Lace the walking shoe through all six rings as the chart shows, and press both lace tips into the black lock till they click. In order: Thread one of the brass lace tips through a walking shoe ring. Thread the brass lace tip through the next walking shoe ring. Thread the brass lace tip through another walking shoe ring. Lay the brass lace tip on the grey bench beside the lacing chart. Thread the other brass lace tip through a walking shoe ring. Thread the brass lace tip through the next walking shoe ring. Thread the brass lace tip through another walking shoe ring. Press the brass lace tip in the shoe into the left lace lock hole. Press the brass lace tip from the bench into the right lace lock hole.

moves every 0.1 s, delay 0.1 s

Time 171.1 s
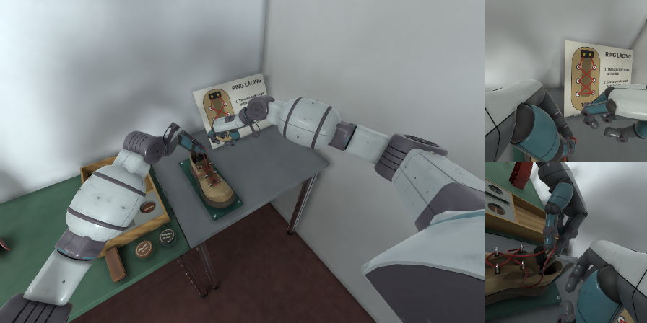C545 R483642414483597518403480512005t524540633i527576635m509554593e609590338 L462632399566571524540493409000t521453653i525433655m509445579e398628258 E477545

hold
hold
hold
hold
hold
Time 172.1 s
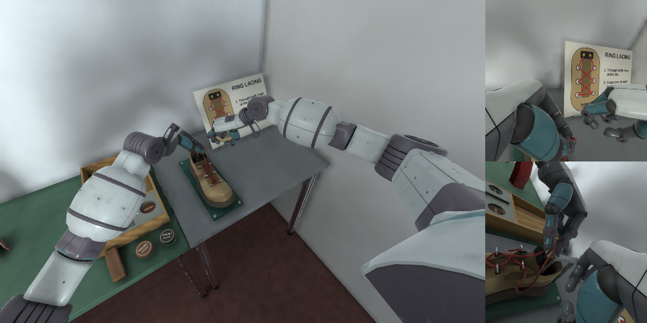C545 R483642414483597518403480512005t524540633i527576635m509554593e609590338 L462632399566571524540494409000t521453653i525433655m509445579e398629257 E477545

L501501500500500502500
L502502501501500503500
L501503501
L500504500
L499504500
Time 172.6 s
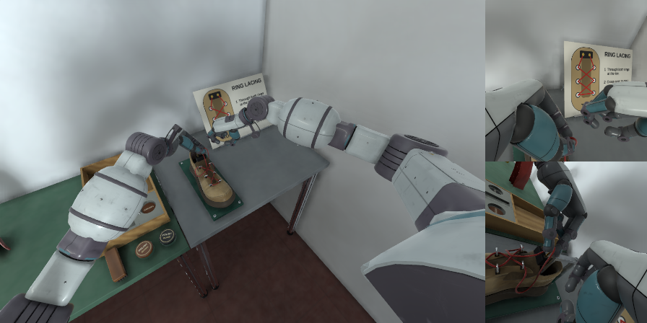C545 R483642414483597518403480512005t524540633i527576635m509554593e609590338 L463633399564572525540496409000t521453653i525433655m509445579e398629258 E477545

L499504500
hold
hold
hold
L500502501t501487496i502513495
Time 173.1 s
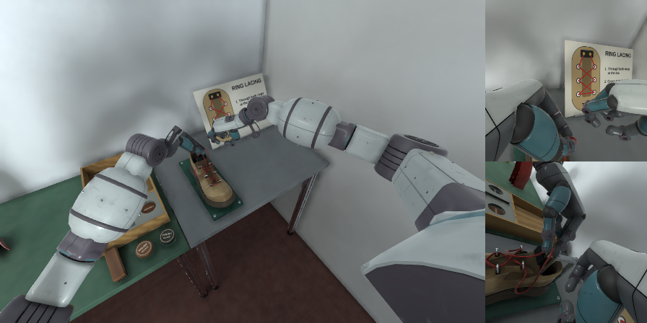C545 R483642414483597518403480512005t524540633i527576635m509554593e609590338 L462634399565572525540496408000t521453653i525433655m509445579e398629257 E477545

L500503501t501486496i502514495
hold
R500500501
hold
Lt502485495i503515495
L500503500
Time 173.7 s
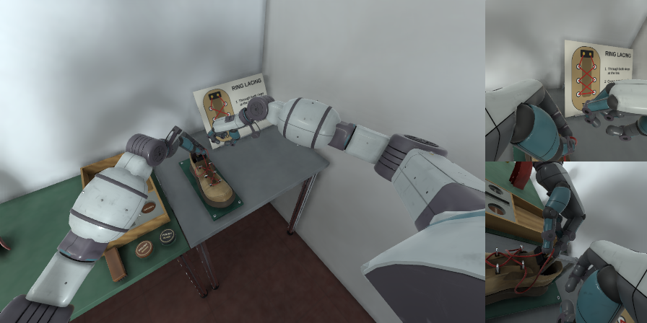C545 R483642414483597518403480512005t524540633i527576635m509554593e609590338 L462634399565572525540496408000t521452653i525433655m509445579e398629257 E477545

hold
L501504500
hold
hold
hold
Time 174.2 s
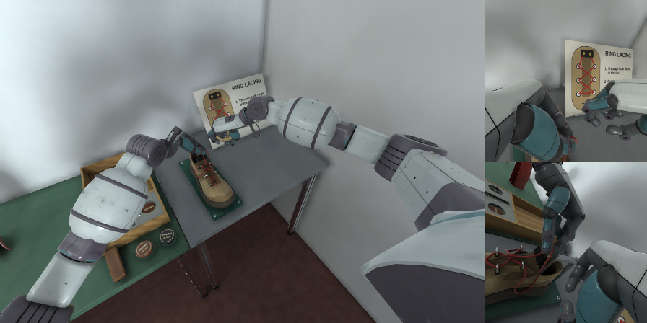C545 R483642414483597518403480512005t524540633i527576635m509554593e609590338 L462635399565572525540496408000t522452653i526433655m509445579e398629257 E477545

L500503500
L499502500
hold
L500503500
L500504500
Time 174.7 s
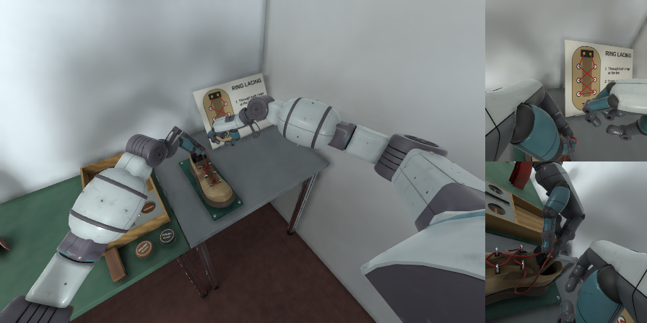C545 R483642414483597518403480512005t524540633i527576635m509554593e609590338 L462635399565572525540496409000t522452653i526433655m509445579e398629257 E477545

hold
hold
hold
L500504500
L500505500
hold
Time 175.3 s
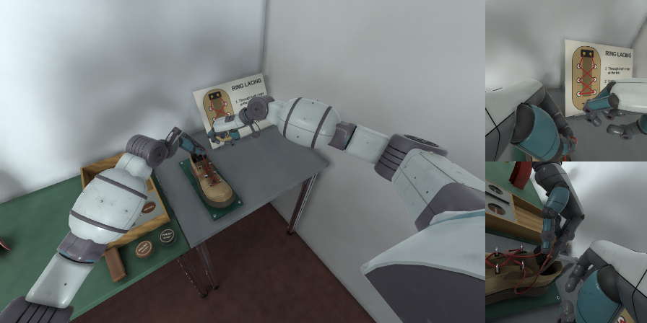C545 R483642414483597518403480512005t524540633i527576635m509554593e609590338 L462635399565572525540496408000t522452653i526433655m509445579e398629257 E477545

hold
hold
hold
L501505501
hold
L500505500
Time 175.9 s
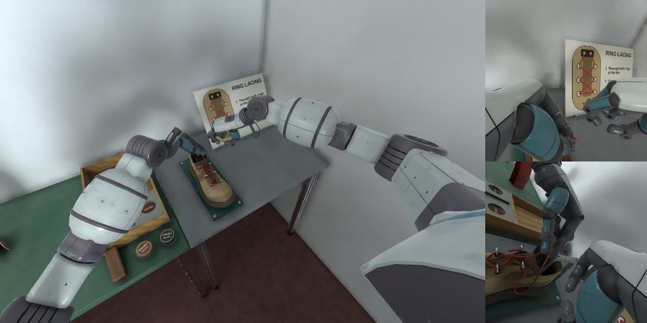C545 R483642414483597518403480512005t524540633i527576635m509554593e609590338 L462635399565572525540496408000t522452653i526433655m509445579e398630257 E477545

hold
hold
hold
L501504501
hold
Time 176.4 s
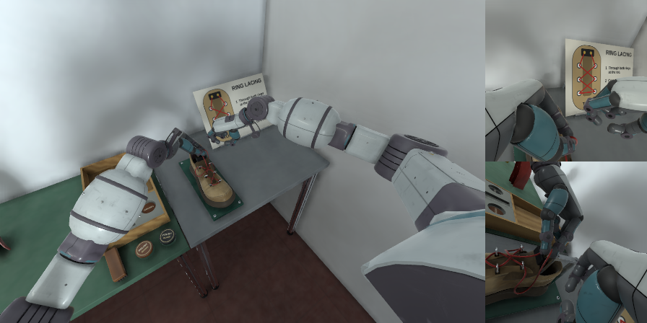C545 R483642414483597518403480512005t524540633i527576635m509554593e609590338 L462636399565572525540496408000t522452653i526433655m509445579e398630256 E477545

L500504500
hold
hold
L501504501
L501505500
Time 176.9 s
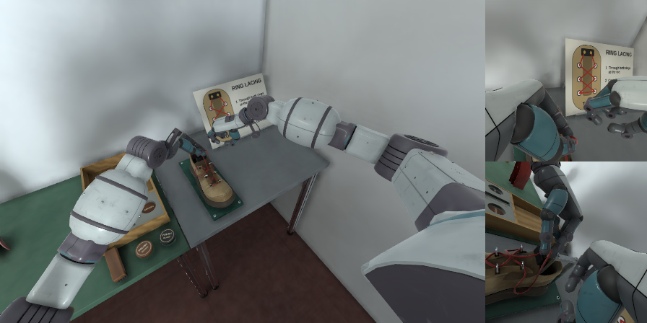C545 R483642414483597518403480512005t524540633i527576635m509554593e609590338 L462636399565572525540496408000t522452653i526433655m509445579e398630256 E477545

hold
hold
L500504501
hold
L500503500
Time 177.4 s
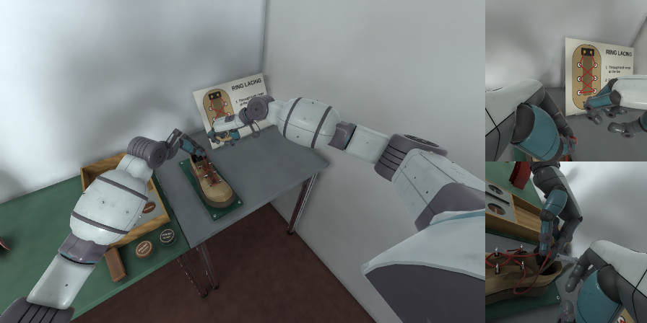C545 R483642414483597518403480512005t524540633i527576635m509554593e609590338 L462636399565572525540496408000t522452653i526433655m509445579e399630256 E477545

L500501500
L500499501
L500498501
L500497500e496496502
L500497500e496496501
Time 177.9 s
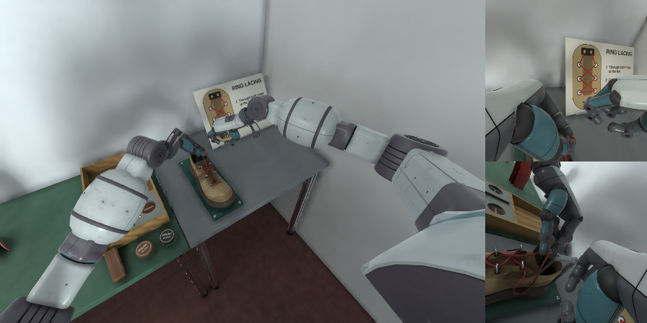C545 R483642414483597518403480512005t524540633i527576635m509554593e609590338 L462636399564572525540496409000t521452653i526433656m509445579e399630256 E477545

L500497500e498498501
Le500499500
hold
R500500500500500499500
R501497501498499498500 L500501500t502491497i501509496m500500503
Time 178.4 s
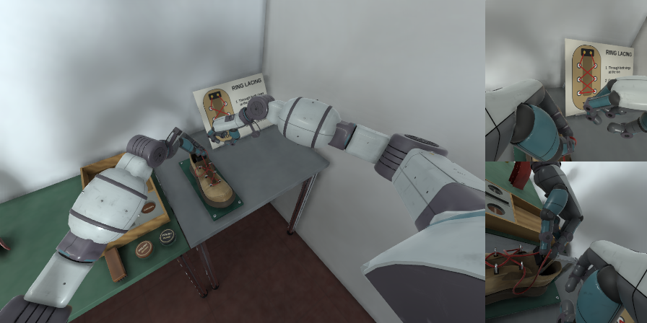C545 R483642414483597519403480512005t524540633i527576635m509554593e609590338 L462635399564572525540496409000t521452653i526433656m509445579e398629257 E477545

R502491502497498498500 L500502500t501501499i499498499m500502508
R503487503497498498500 L499501500t501509500i498491499m500501509
R503489503496498497500 L498500499t501509500i498490500m500500508
R503489504496498497500 L495496498t500509500i498491500m500499507
R502488504496498497500 L492491496t500503500i499496500m500500503
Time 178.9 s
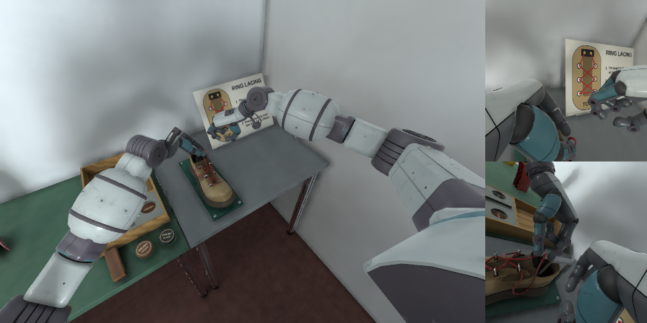C545 R484637415486598513402485510005t524540633i527576635m509554593e607588341 L462635399564572525540496409004t522460653i524424655m509446589e397629257 E477545

R502487504496498497500 L487481494i500499500m500500503
R502487503497498497500 L484473489
R502487503497498497500 L481469479
R502488503496498497500 L481470467
R502488504496497497500 L481471457
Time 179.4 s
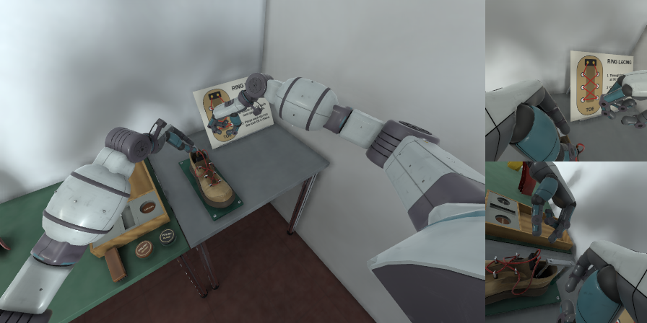C545 R486631417491599506401490507005t524540633i527576635m509554593e603584344 L454623392564572526540496409007t522462653i524422655m509446593e391626254 E477545

R503487503497497497500 L482471451
R503487503497498496500 L482472448
R502487503497498497500 L484474451e471488465
R501493502497499498500 L490484469e480490478
L496494489
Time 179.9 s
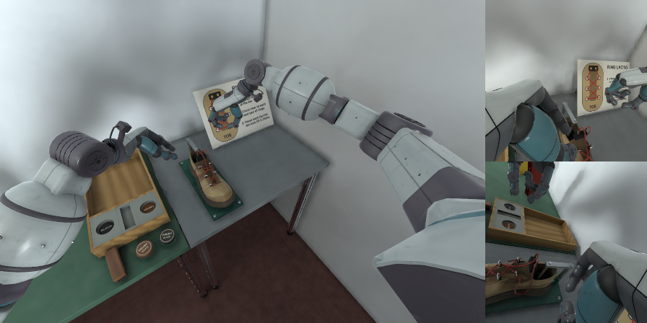C545 R487624419495600500400495503005t524540633i527576635m509554593e599580348 L445609368564572526541497409007t522462653i524422655m509446593e377623237 E477545

hold
R501501502
hold
hold
R500499499 L500500498
